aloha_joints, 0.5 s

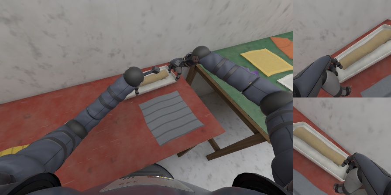R joints 64 39 -67 84 63 -56 16, 646 -159 911, -2 5 -100, 89 46 0, 37, tips 15 11 124, 15 82 125, 6 44 74, -10 40 66, -22 40 59. L joints 39 12 -47 106 1 -109 69, 540 69 909, 3 -4 -100, -90 -43 -1, 39, tips 15 -10 125, 15 -84 125, 6 -44 75, -10 -40 66, -22 -40 59. Torso joints 704. Base. Head 0 54. Camera 123 0 1407, 58 0 -81, 0 -100 0
[0.673, 0.203, -0.823, 1.847, 0.023, -1.901, 1.209, 0.41, 0.015, -0.010, 0.125, 0.015, -0.084, 0.125, 0.006, -0.044, 0.075, -0.010, -0.040, 0.066, -0.022, -0.040, 0.059, 1.117, 0.673, -1.177, 1.461, 1.091, -0.983, 0.284, 0.38, 0.015, 0.011, 0.124, 0.015, 0.082, 0.125, 0.006, 0.044, 0.074, -0.010, 0.040, 0.066, -0.022, 0.040, 0.059, 0.704, 0.000, 0.000, 0.000, 0.001, 0.948]

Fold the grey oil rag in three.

[0.594, 0.163, -0.945, 1.940, -0.064, -1.971, 1.256, 0.29, 0.015, -0.017, 0.125, 0.015, -0.074, 0.126, 0.006, -0.044, 0.074, -0.010, -0.040, 0.066, -0.022, -0.040, 0.059, 0.999, 0.855, -1.174, 1.730, 0.969, -0.957, 0.435, 0.29, 0.015, 0.016, 0.124, 0.015, 0.075, 0.125, 0.006, 0.043, 0.074, -0.010, 0.040, 0.067, -0.021, 0.039, 0.059, 0.705, 0.000, 0.000, 0.000, -0.001, 0.948]
